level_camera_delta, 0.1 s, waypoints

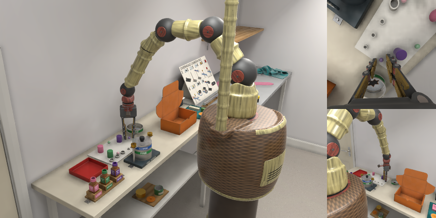R -187 879 1637, 0 100 0, -99 0 -13, 31. Base. Camera 913, 1 40 92, 100 -1 0

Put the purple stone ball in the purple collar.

R500504500500500501500 B500500500
